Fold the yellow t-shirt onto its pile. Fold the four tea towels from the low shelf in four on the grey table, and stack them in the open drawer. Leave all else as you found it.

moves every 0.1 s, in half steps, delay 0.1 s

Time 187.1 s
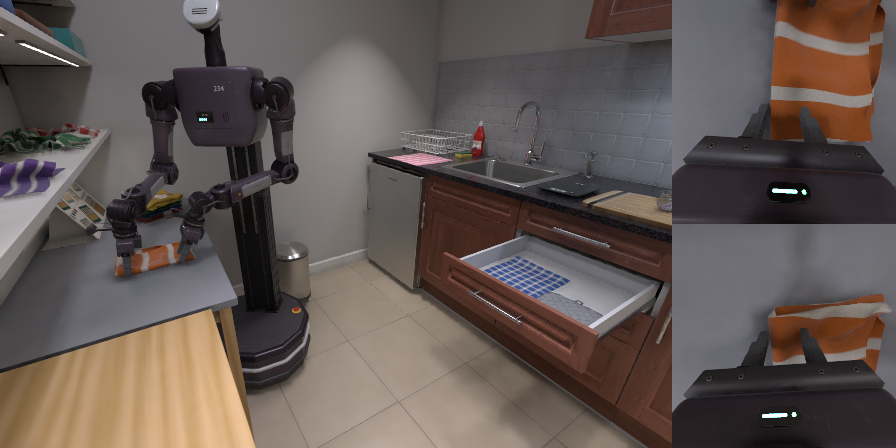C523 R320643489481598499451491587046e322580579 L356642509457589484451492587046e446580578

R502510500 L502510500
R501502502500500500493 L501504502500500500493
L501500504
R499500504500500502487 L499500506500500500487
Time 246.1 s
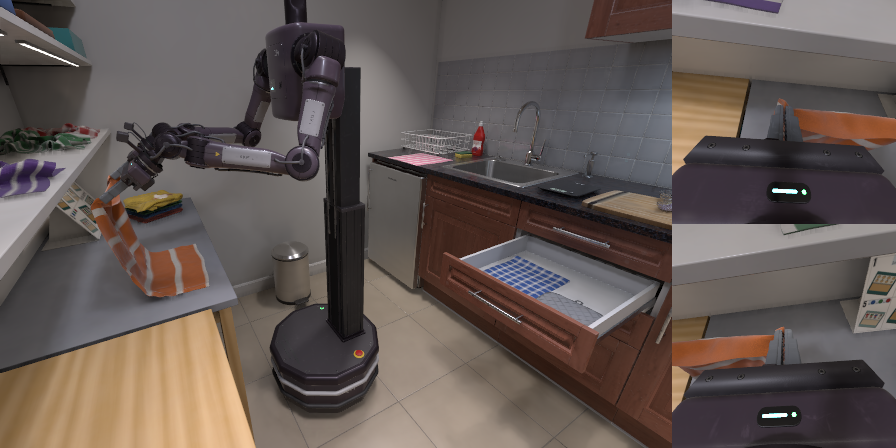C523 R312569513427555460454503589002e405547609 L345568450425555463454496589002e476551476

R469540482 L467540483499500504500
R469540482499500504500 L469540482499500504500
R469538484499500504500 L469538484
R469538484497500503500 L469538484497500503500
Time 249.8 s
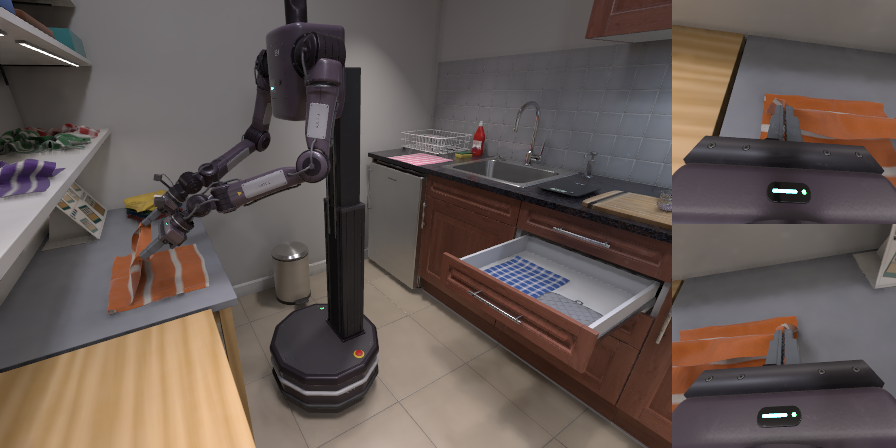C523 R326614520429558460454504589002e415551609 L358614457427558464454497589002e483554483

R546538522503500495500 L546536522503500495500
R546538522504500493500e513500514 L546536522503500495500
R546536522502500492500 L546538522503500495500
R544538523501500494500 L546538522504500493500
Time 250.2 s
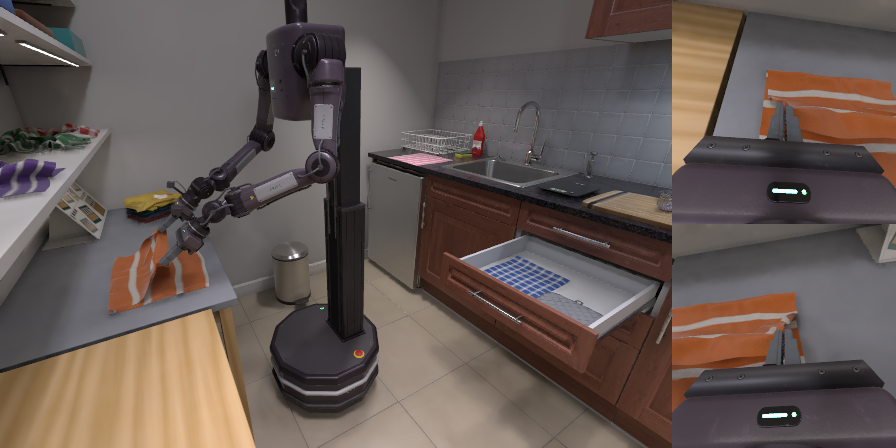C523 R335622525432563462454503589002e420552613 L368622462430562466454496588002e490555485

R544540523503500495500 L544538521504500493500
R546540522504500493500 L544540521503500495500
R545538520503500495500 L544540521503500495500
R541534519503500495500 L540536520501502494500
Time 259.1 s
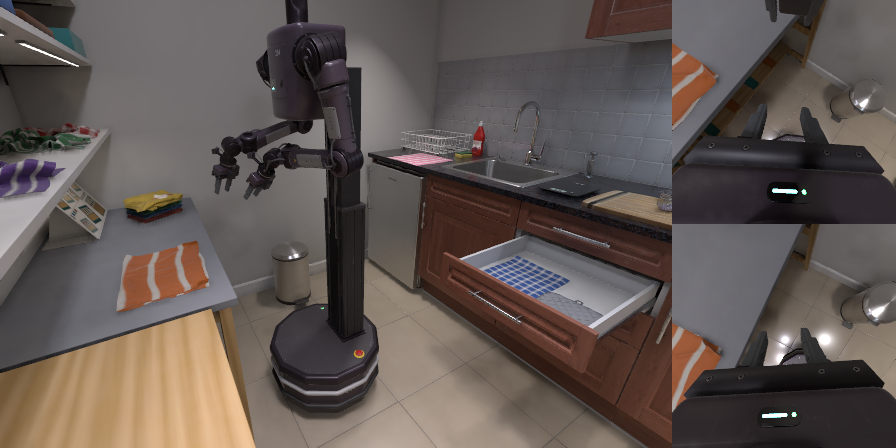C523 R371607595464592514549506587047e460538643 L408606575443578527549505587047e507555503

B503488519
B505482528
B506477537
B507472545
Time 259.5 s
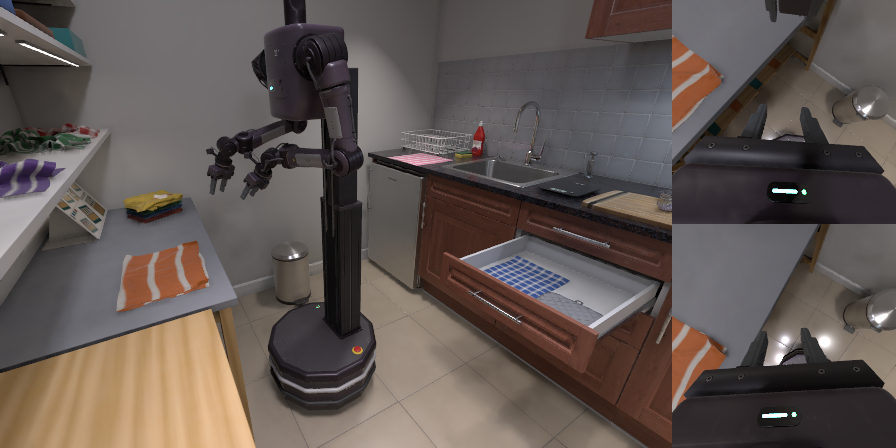C523 R365606592462592512543506590047e452538645 L403606574441577523543505590047e506555508

B509467553
B511463560
B512460566
B512457570
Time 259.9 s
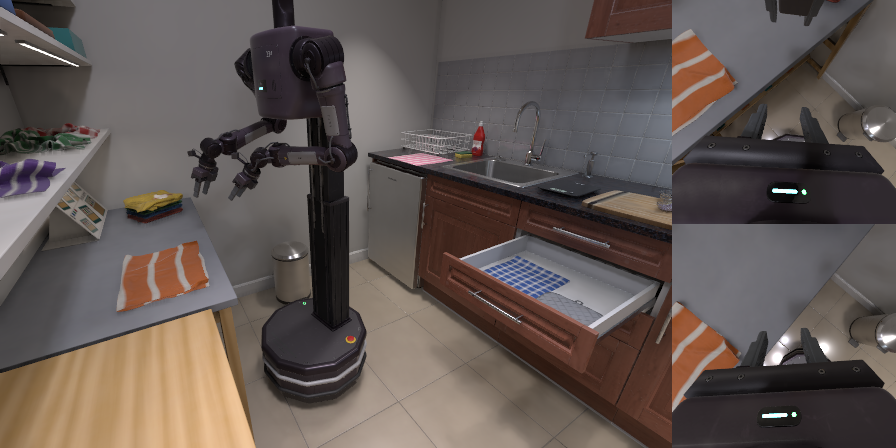C523 R349606583461592505527506596047e428538650 L390606572438578513526506596047e503555523

B513455574
B514453577
B515453578
B515452579
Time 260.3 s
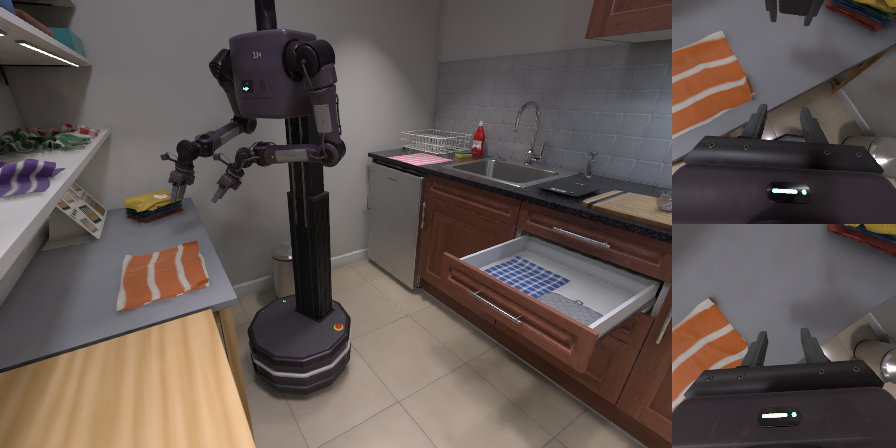C523 R331607566461592496504506600047e393538649 L373606564437578498503506600047e495555543

B515453578
B514454575
B513457571
B512459567
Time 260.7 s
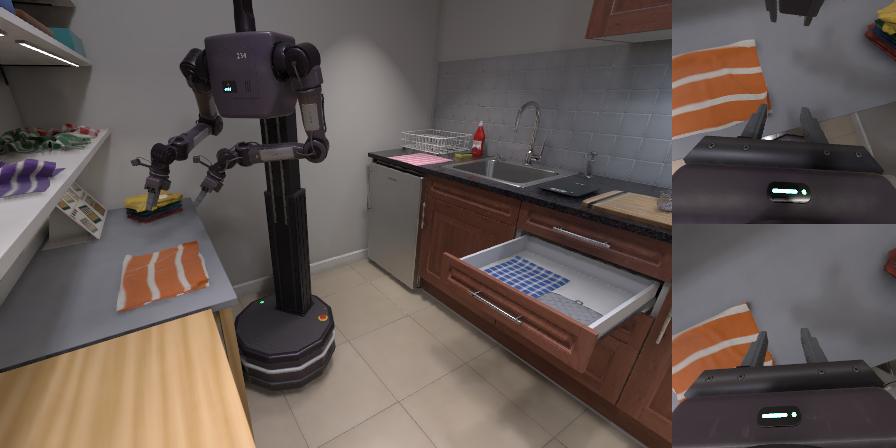C523 R316607544463592487480506598047e356538640 L358606553439578483480506598047e481555561

B511463562
B509466556
B508471548
B506476540
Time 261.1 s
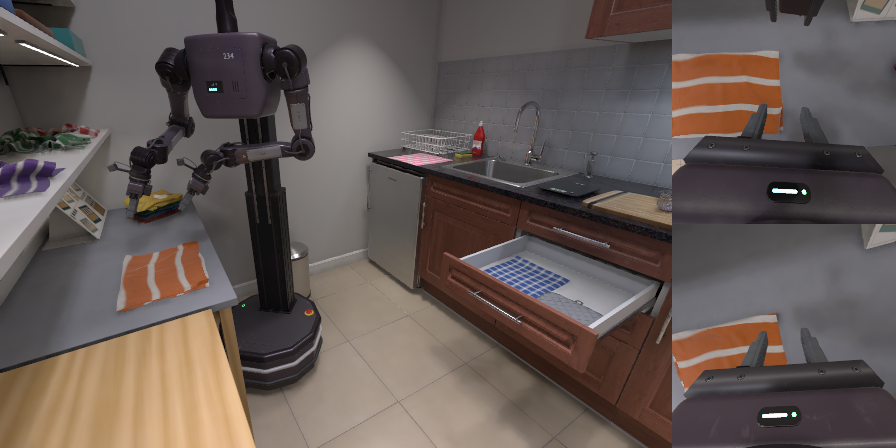C523 R309607525466592480462506592047e329537626 L348606541444578472462505592047e468555573

B505481531
B503487521
B502493512
hold
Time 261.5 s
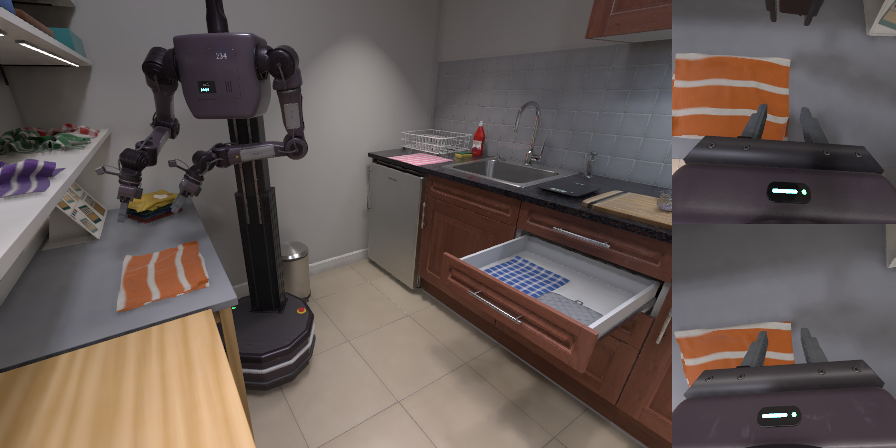C523 R307607516468592478454506589047e316537617 L345606535446578467454505589047e460555578

hold
hold
hold
hold
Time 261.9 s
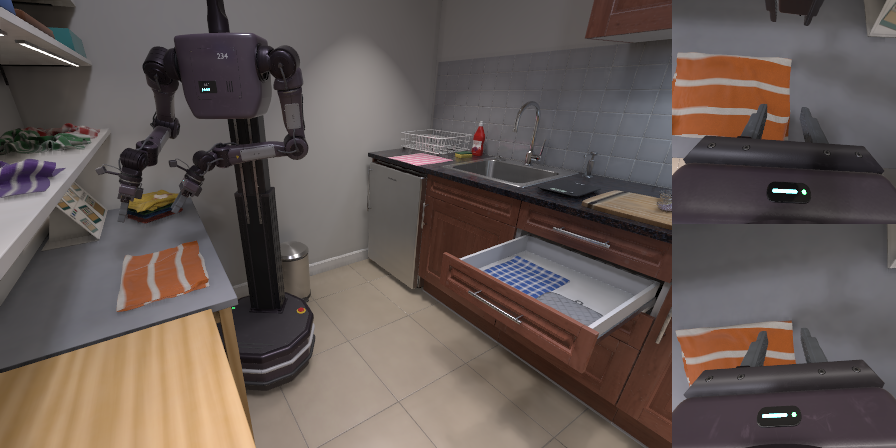C523 R308606516468592477454506589047e316537616 L345606535446578467454505588047e459555579

hold
hold
hold
hold
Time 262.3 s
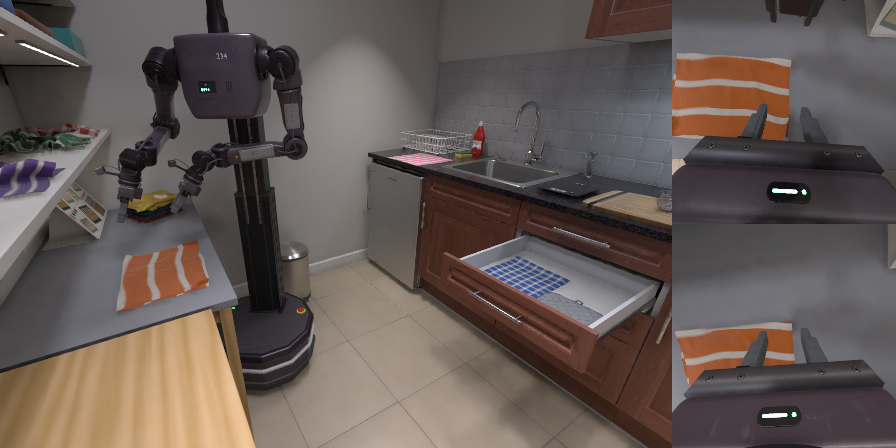C523 R307607516468592477454506589047e316538616 L345606535446578467454505588047e459555579

R502504500e502508500 L501504502e498506500
R501518502e502520500 L501518502e498520500
R501534502e502534500 L502534500e498534500
R502546500e502542499 L502546500e500540500
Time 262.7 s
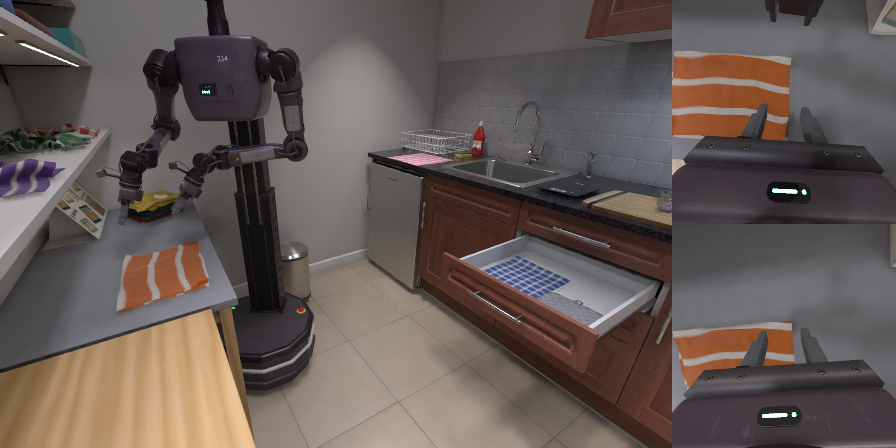C523 R307610516468592477454506589047e316540616 L345609535446578467454505588047e459557579

R502550500e500542498 L502550500e498540500
R502542500e500540500 L502544500e498540500
R502538500e502540500 L502538500e500540500
R501534502e502540500 L501536502e500540500
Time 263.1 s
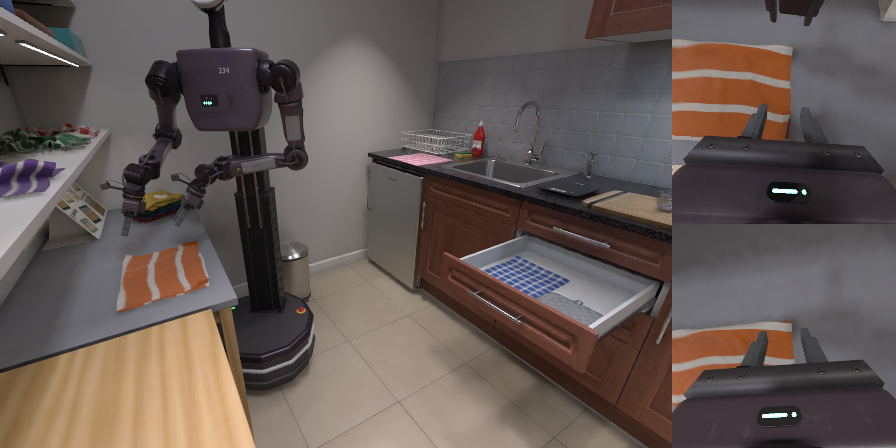C523 R307621516468592477454506589047e316549616 L345620535446578467454505588047e459566579

R503536503e502540500 L501538502e500540500
R502536500e502540500 L502536500e500540500
R502534500e502540500 L502534500e500540500
R502524500e501538502 L502526500e500540500
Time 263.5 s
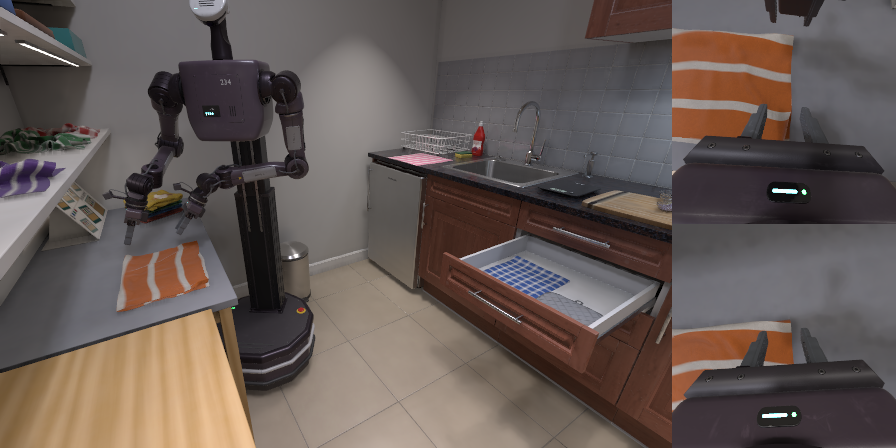C523 R307629516468592477454506589047e316558616 L345628535446578467454505588047e459575579

R501512502e501522502 Le500524500
R501502502
hold
hold
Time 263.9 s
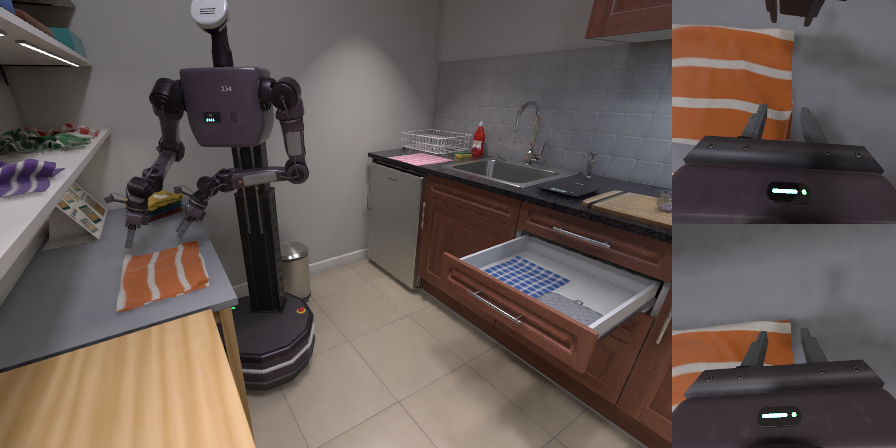C523 R307632516468592477454506589047e316563616 L345631535446578467454505588047e459580579

hold
R507518498 L506520501
R512536495501498502497 L510538501500498500497
R512542493501496502500 L511544499502496500500
R512540495 L509542498
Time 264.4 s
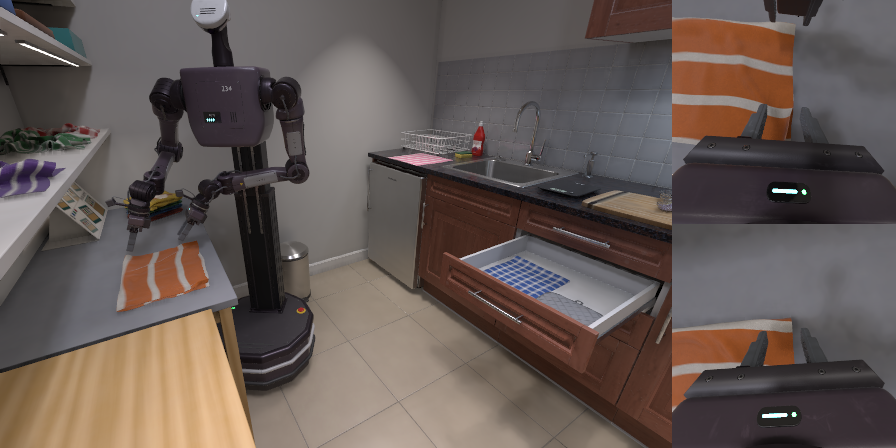C523 R309636515467592478453505588047e314563614 L346635535447578467453506588047e459580579

R511528499 L506530500
R506516500 L504516499
R504510501 L502510500
R501508502 L501508502
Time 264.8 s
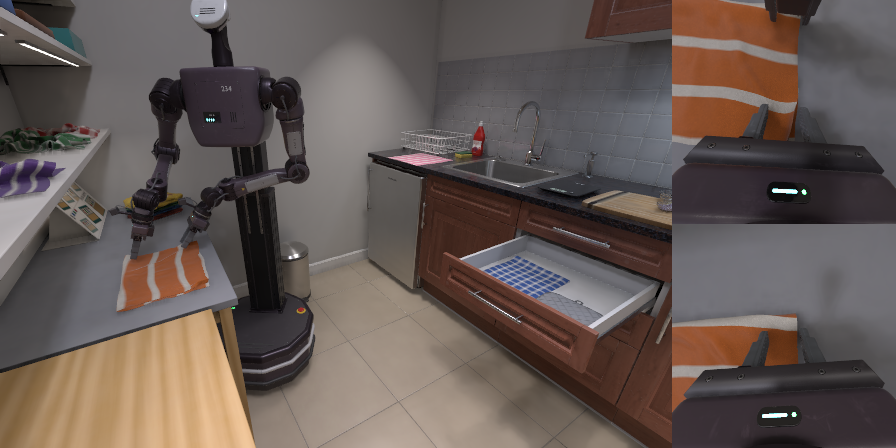C523 R310643514467592478452504588044e313565611 L347642535447578467452505588044e459580579

R501508502 L501508502
R502508500500500500494 L502508500500500500493
L502504499
R504500499498498500487 L505500497498500500487
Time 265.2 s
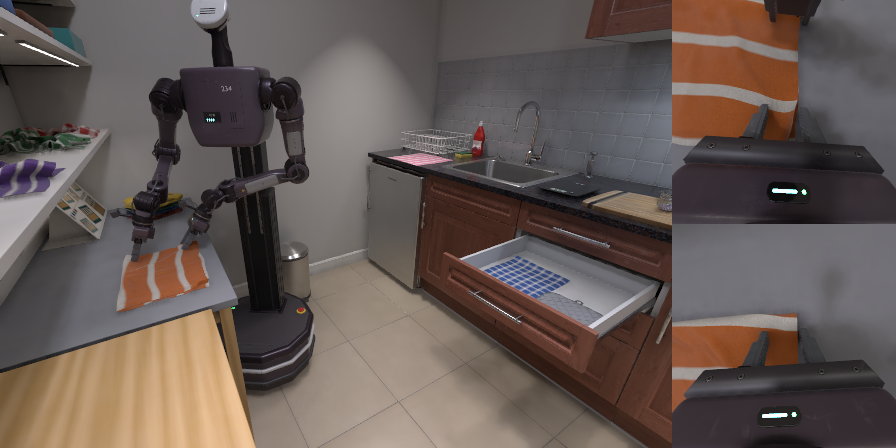C523 R310645514468592478452505588044e314565610 L347644535447578467452505588044e459580579

R503500497
R503500497498500500494 L505502497498500500481
L503500497496500499500
R505500497498500500493 L503500497496500499493
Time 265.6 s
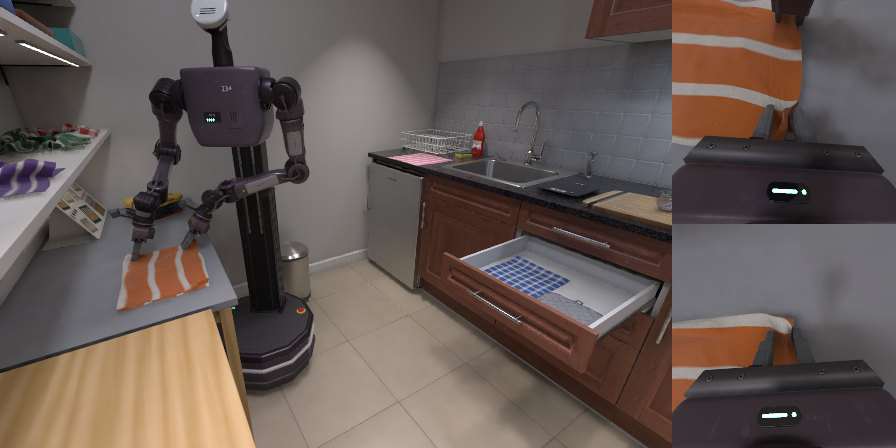C523 R310645514468592476452506587026e315565611 L347644534447578466452506588026e459580579

R505500497497500497500 L503500497496500499500
R503500497497500497494 L505502497497500497494
R503500497495500497500 L505500497495500497500
R503500497493500496495 L505502497493498496495
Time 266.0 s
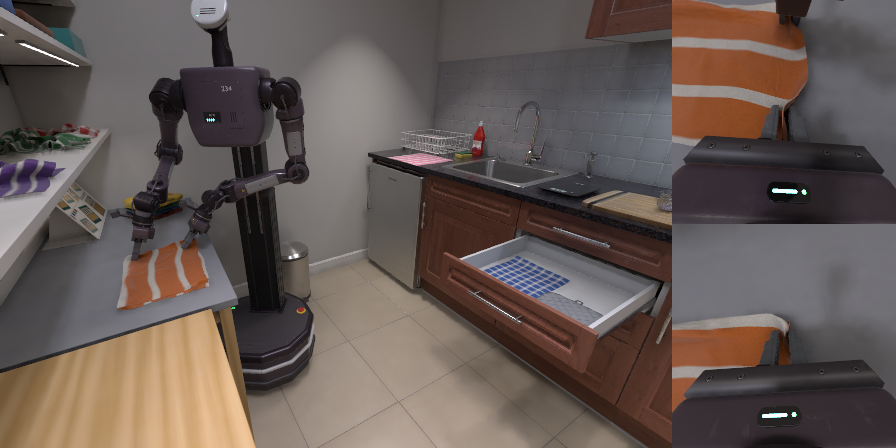C523 R311645513470592474452508587013e316566611 L347644533448577464452509588014e459580578

R505500497491500496500 L503502497491498496500
R505502497489500495495 L503502497489500493494
L505502495493500494494
R502502499 L506502493499500498495
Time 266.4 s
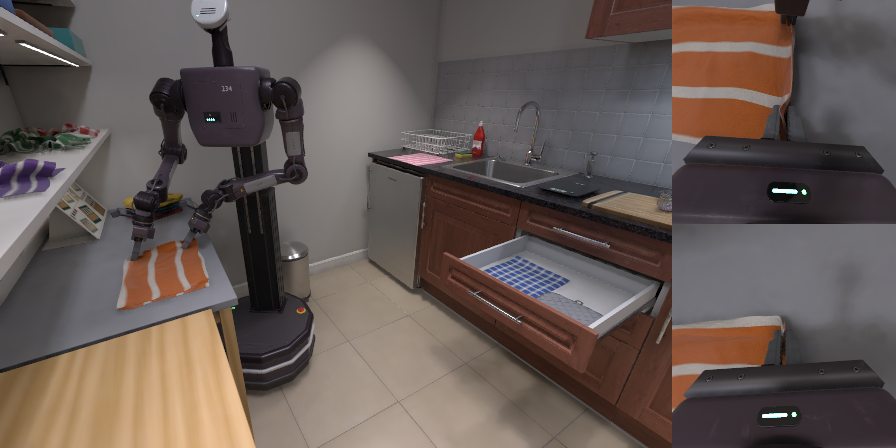C523 R311644512473591468452516586004e320565614 L348644533450576459453516587010e457580577

L506502493500500500495
L503502495498498500495
R502504500500500500500 L503502497
hold
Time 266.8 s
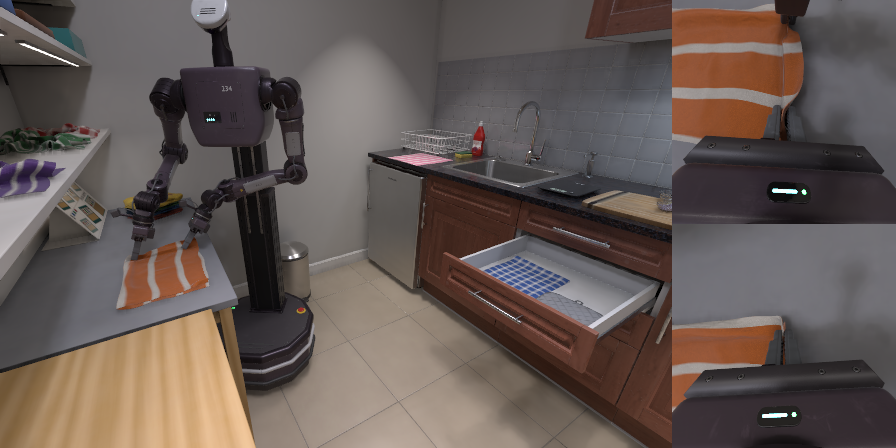C523 R312644512473591467452517586003e320565615 L348644533451576458453517586009e457580577

L503502497500500500500
hold
hold
hold
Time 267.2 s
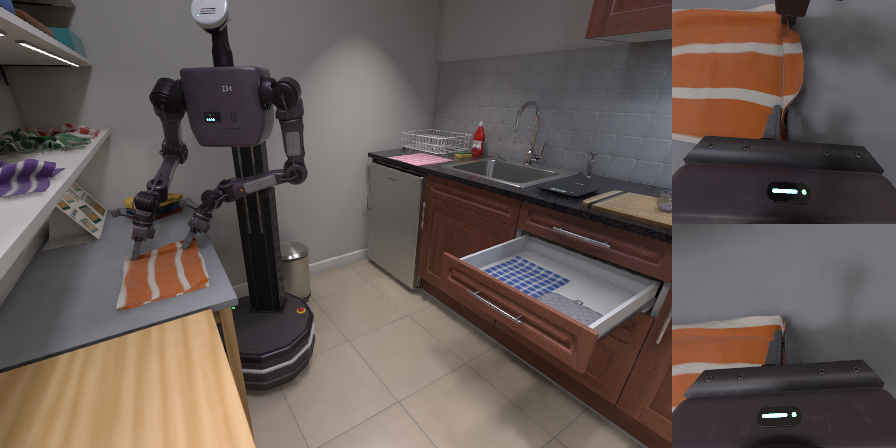C523 R312644512473590467452517586003e320565615 L348644533451576458453517586009e457580577

R503498497 L503498495
R505494495 L506492491
R506486491502500500500 L507484489502500500500
R507478489 L507478489
R508474485 L509474488502500500500
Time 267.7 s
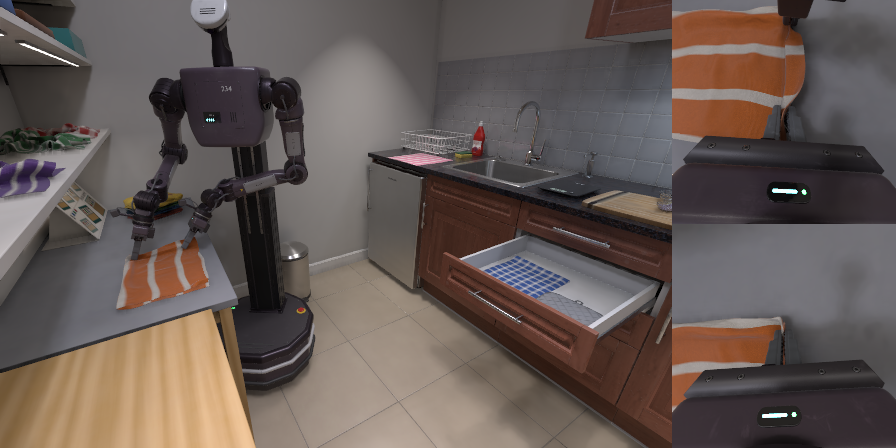C523 R312643511473591468452517586003e320566614 L349642531451577458452517586009e458580577

R510470484501500502500 L510472486
R513466481 L511468482501500502500
R513464474504500501500 L514464477503500503500
R515464473504500501500 L518464471503500503500
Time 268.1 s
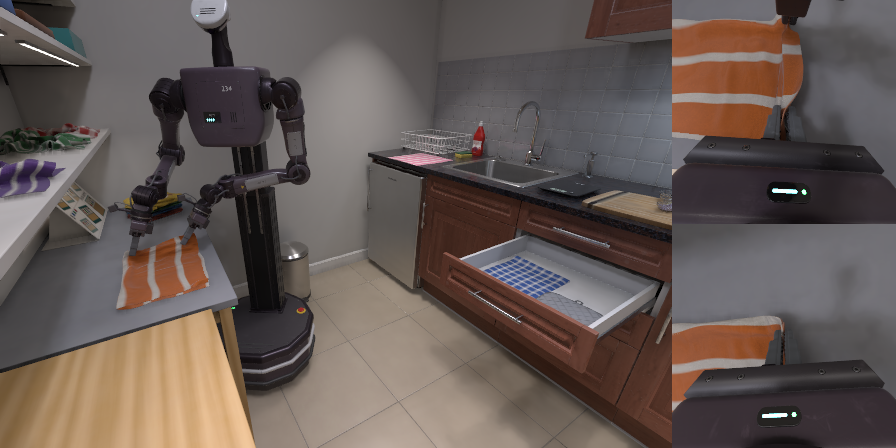C523 R314637507472591469452515587003e318567611 L351636527451577459453516587009e461580576

R518464469503500503500 L518464469504500501500
R519466468 L519466468504500501500
R519470468503502503500 L519470466503500503500
R519472466 L521472466503500503500
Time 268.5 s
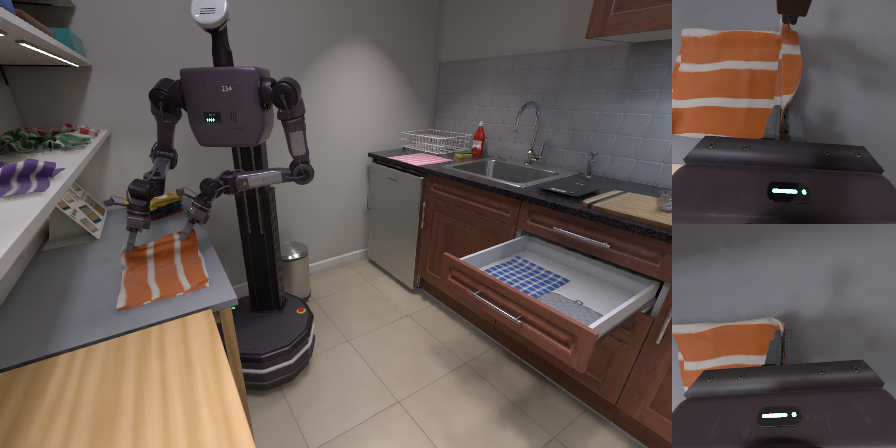C523 R318629500471591471452512587003e313569602 L354628520450577461452512587009e464580575

R517474465503500503500 L520474468503500503500
R514484479 L513484481
hold
L501500502500500500500
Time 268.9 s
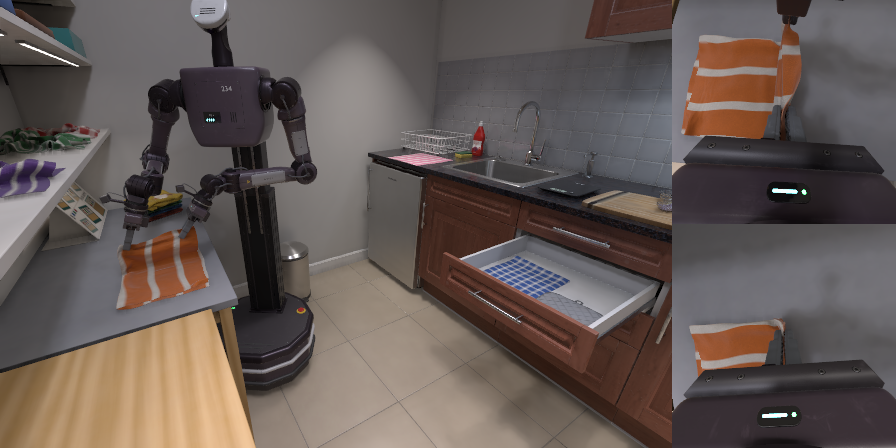C523 R321624493469591474453509588003e309571592 L358623513448577463452509587009e466580575

R501498504500500500500
L502498500
hold
hold
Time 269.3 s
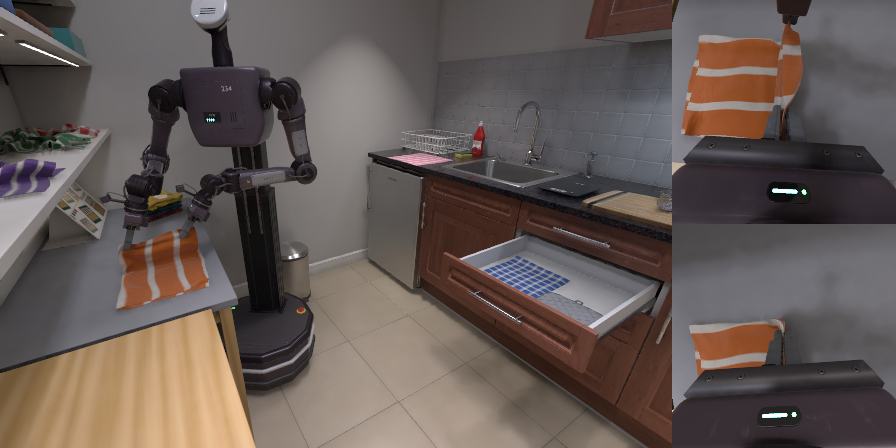C523 R321624493469592474453509588003e309571592 L358624513448577463452510587009e466580575

R502498500
L500498502
hold
hold
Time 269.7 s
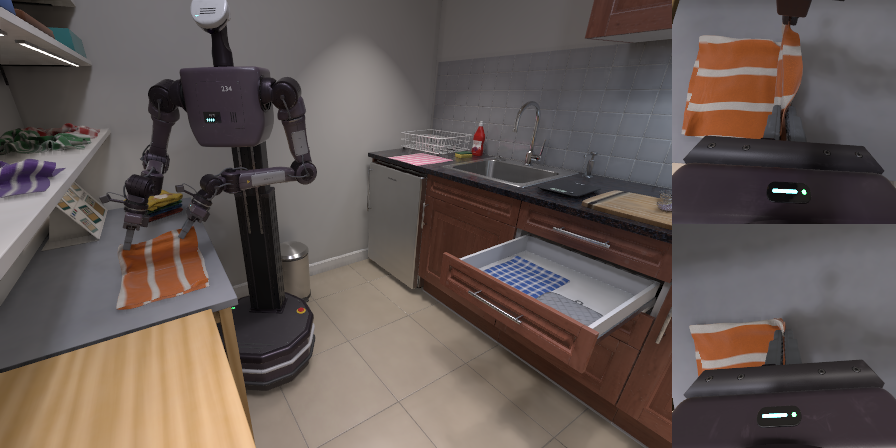C523 R321624493469592474453509588003e309571592 L358623513448577463452509587009e466580575

hold
R511488482502500500500 L511488482502500500500
R521478464503500503500 L521478464503500503500
R525478457505500503500 L525478457505502503500
R523482456505500503500 L526482455505502503500
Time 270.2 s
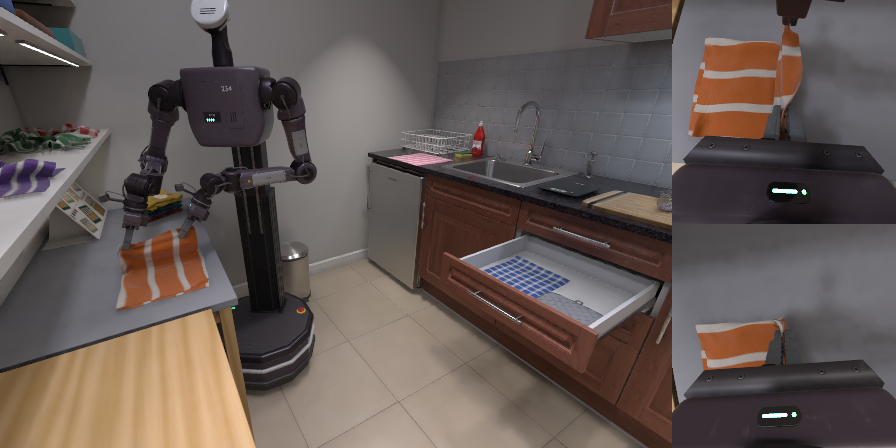C523 R323622489469592475453507588003e308572586 L360621509448577464452508587009e466580576

R523488456504500501500 L525488459506500501500
R523492458504500501500 L523492458504500501500
R524500461503500503500 L523500458503500503500
R523506458503500503500 L525508459505500503500
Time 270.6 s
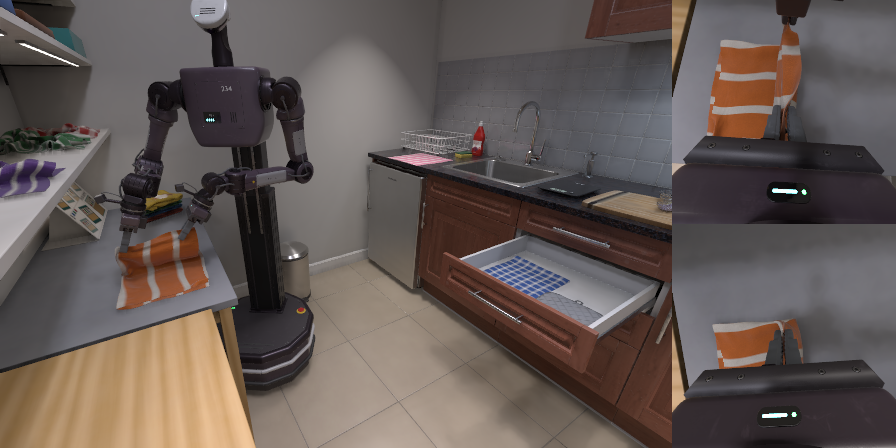C523 R328619479467592479453503588003e311574573 L365618499446578468453504588009e461580578

R523512456506500501500 L525514459505500503500
R523518456 L523518456503500503500
R523520458503500503500 L523522458504500501500
R522522462503500503500 L522522460506500501500
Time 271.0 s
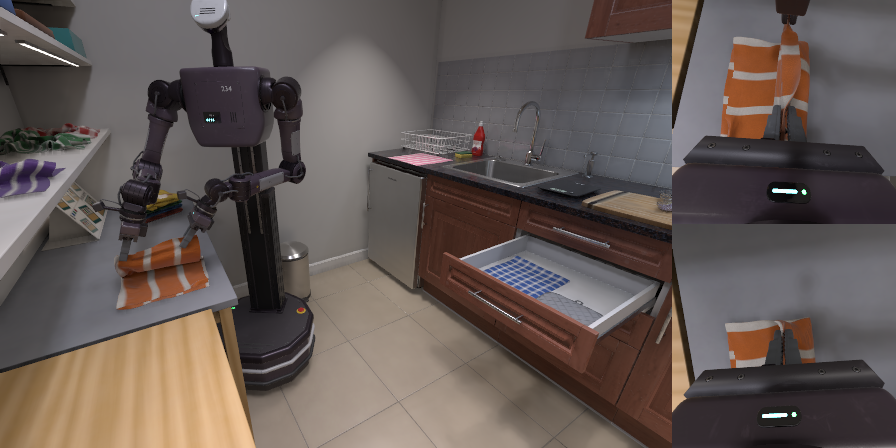C523 R333622469465592482453499588003e316575561 L370622489444577470453500588009e453580578

R522522462503500503500 L522522462505500503500
R521522464503500503500 L522524462503500503500
R520524464503500503500 L521524464504500501500
R520526464504500501500 L521524464504500501500
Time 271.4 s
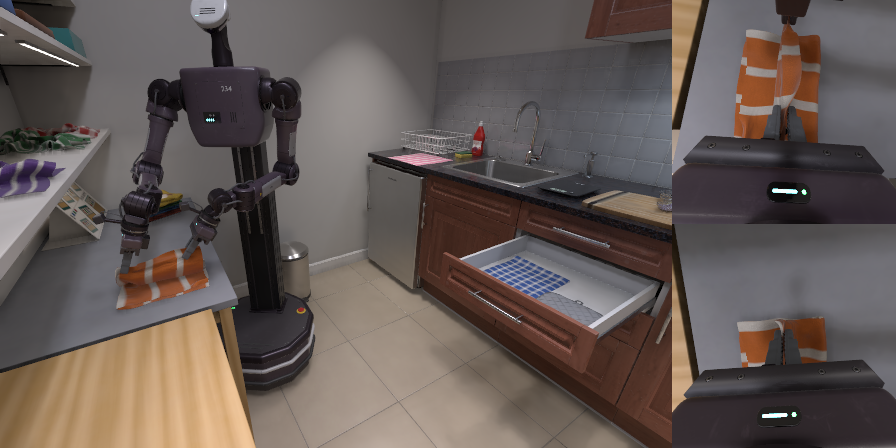C523 R338628460463592485453495588003e322574551 L375627480443577473453495588009e448581572

R519526468504500501500 L519526468503500503500
R518526471503500503500 L518526471
R514524477 L517524475502500500500
R511520480502500500500 L514522479504500501500
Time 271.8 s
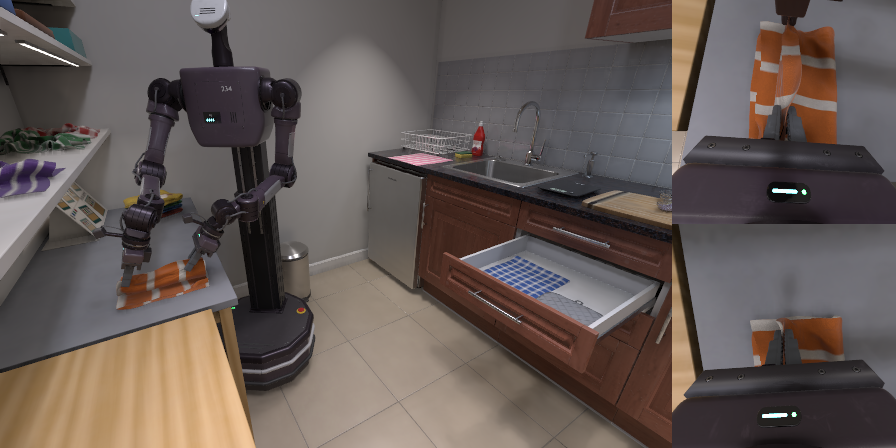C523 R342634452462592489453491588003e329572542 L379633472441577476453492588009e447581565

R508518484502500500500 L511518482
R507514487 L509516488
R506510491 L509512490500500500500
R505506495 L506508493
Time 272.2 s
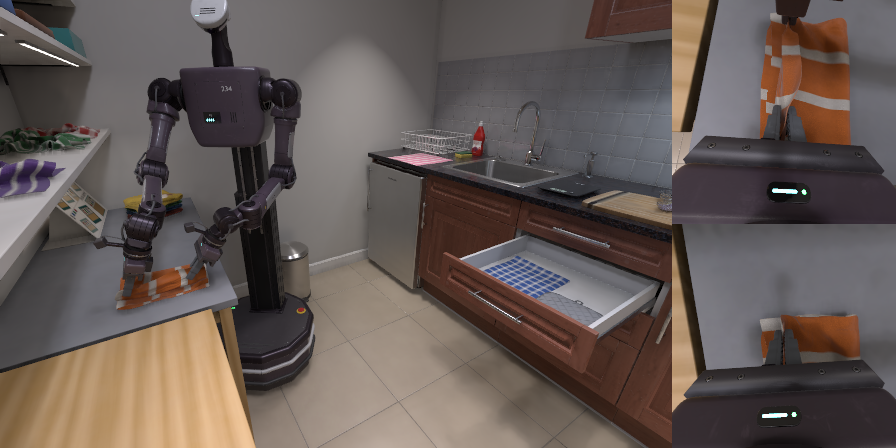C523 R344639448461592490454490588003e334571537 L381638468441577477453490588009e447581560

R500502498501500502500
R500500500
R500498502500500500500
hold
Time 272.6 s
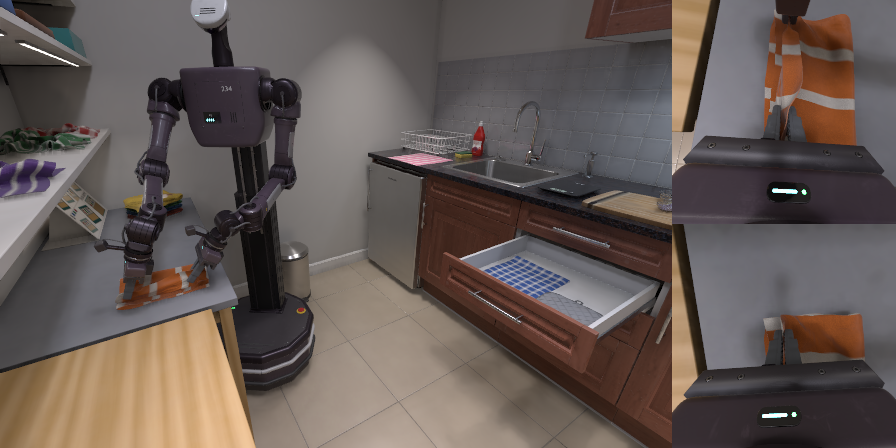C523 R344640447460591491454489588003e336570535 L382639467441577477453490588009e447581558

hold
hold
hold
R500500502
R497500503
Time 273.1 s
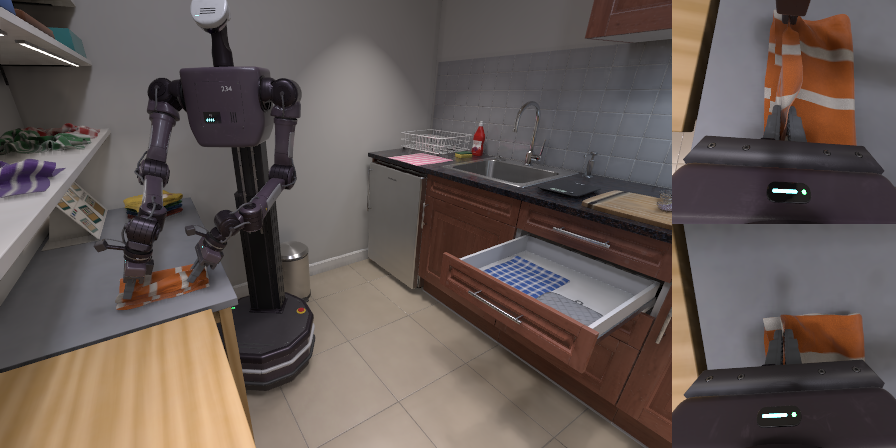C523 R344640447461591490454489588003e336570535 L382639467441577477453490588009e447581558

hold
hold
hold
R500498498500500500510 L502500499500500500509
R503500497500500500514 L503500497500500500510
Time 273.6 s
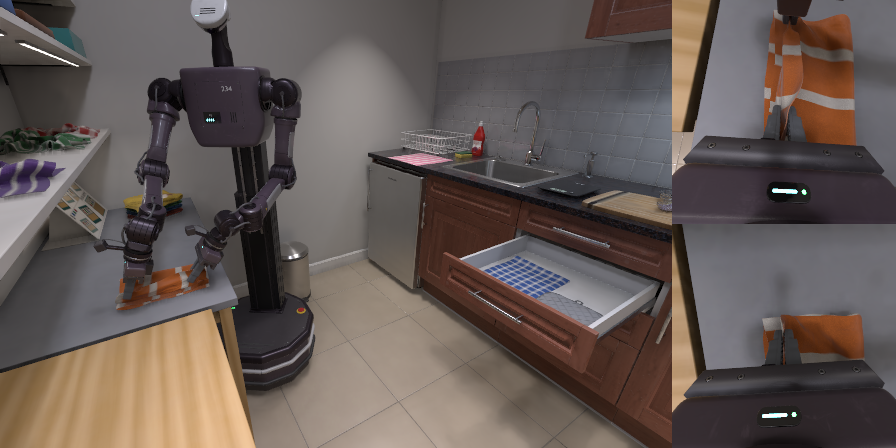C523 R344640447461591490454489588003e336570536 L382639467441577477453490588009e447581558

R503500495 L505500495500500500508
R503500495500500500522 L505502495500500500516
R505500495 L505500497
R505498497500500500509 L505500497500500500517
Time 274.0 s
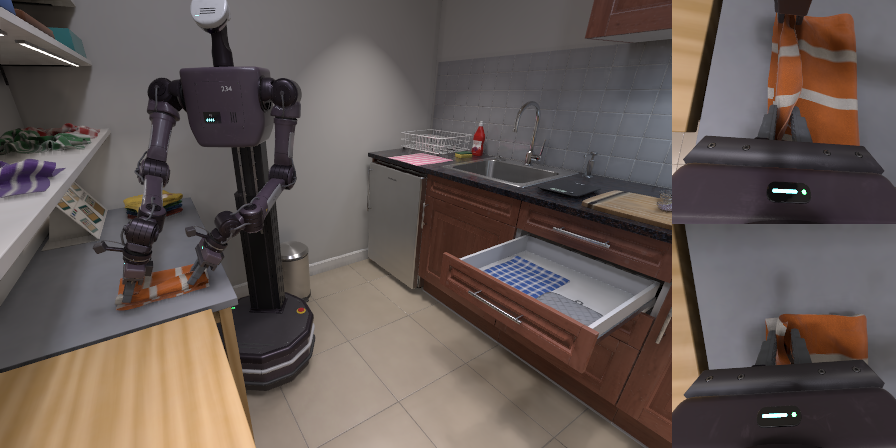C523 R345641446461592491454489588025e337569534 L382640466441577477454490588017e447580557

R503498497 L503500495
R503500495 L503500495
R507500489 L507500489
R510500486 L510500484
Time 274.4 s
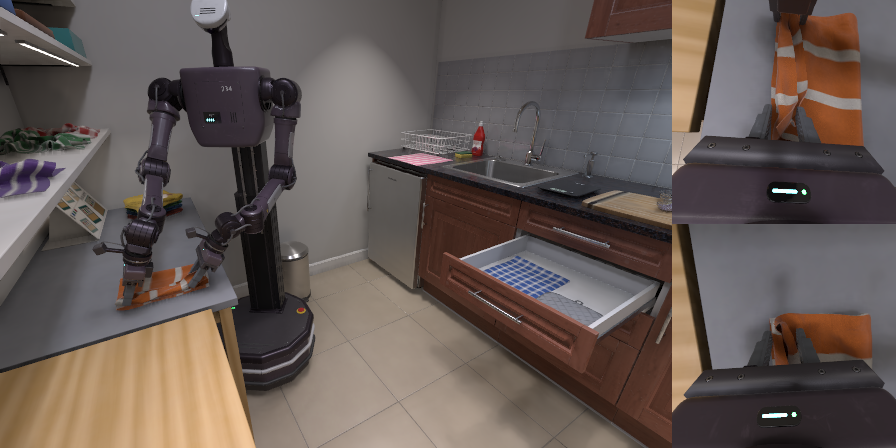C523 R345641444461592491454489588034e338568532 L383640464441577477454490588034e447580556

R514500479 L512500478
R515500473 L515500473
R516498469 L518500469
R518498469 L518498469
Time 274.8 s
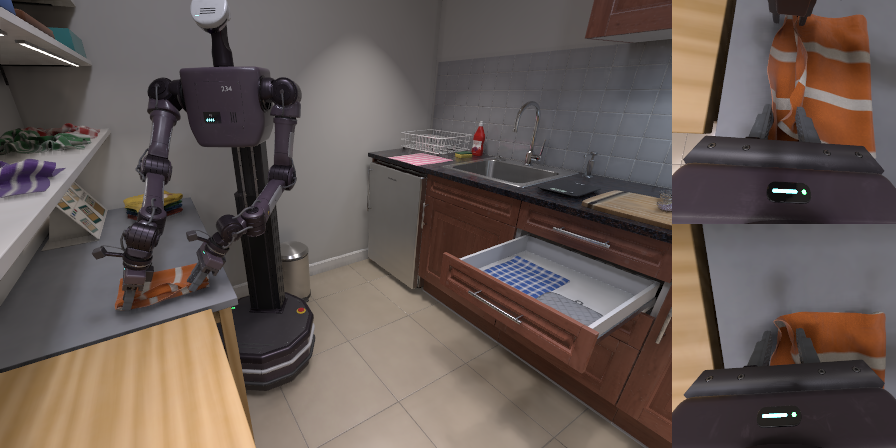C523 R348642439461592491454489588034e343564527 L386640459440577477454490588034e448580551

R517496473 L515496475
R513490481 L512494478
R506478491 L507480487
R500466498 L503468497
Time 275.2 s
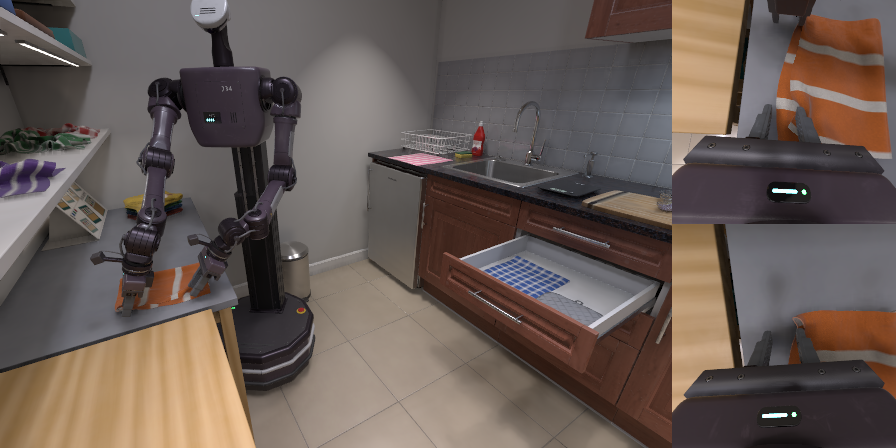C523 R352641432461592491454489588034e351556519 L389640453440577477454490588034e448578545

R496464507 L499466506
R492468515 L495470513
R490476522 L491474520
R487478526 L488478524e485502517
